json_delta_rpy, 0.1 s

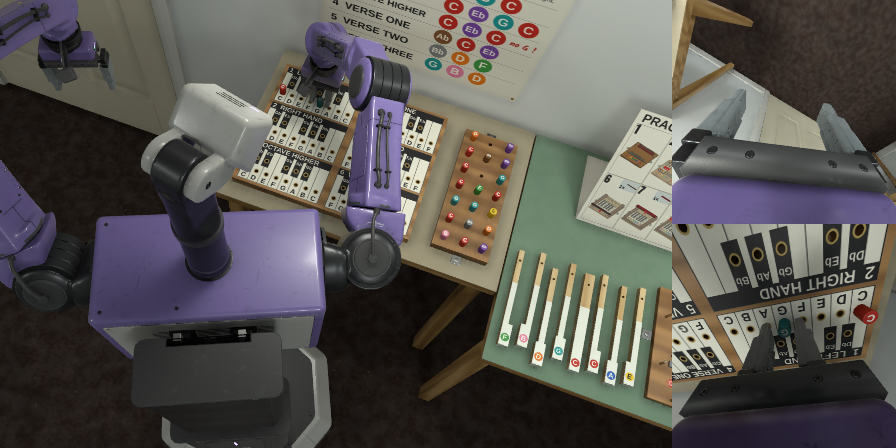R 614 -228 51, 0 0 -100, 41 91 0, 29. L 521 271 254, 0 0 -100, 0 100 0, 94. Base. Camera -269 -92 1290, 40 -11 -91, -8 -99 8

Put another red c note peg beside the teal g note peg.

{"right": {"position": {"x": -6.7, "y": -15.5, "z": 6.1}}}
